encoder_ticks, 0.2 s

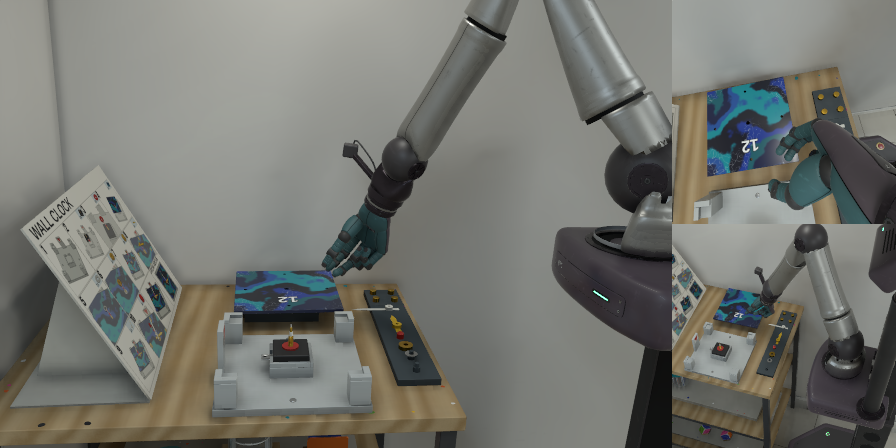R joints 35 34 3 118 -61 6 160, 475 -246 967, 67 21 -71, -35 -75 -56, 33, tips 15 23 124, 24 71 125, 7 71 125, -10 40 66, -22 40 59. Torso joints 776. Base. Camera 599 789 1352, -12 -95 -28, -99 11 4
2452,2439,2085,3386,1358,2113,3869,33,15,23,124,24,71,125,7,71,125,-10,40,66,-22,40,59,776,0,0,2048

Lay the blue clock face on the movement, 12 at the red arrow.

2698,2470,2281,3357,1554,2181,3786,33,15,23,124,24,71,125,7,71,125,-10,40,66,-21,40,59,776,0,0,2048
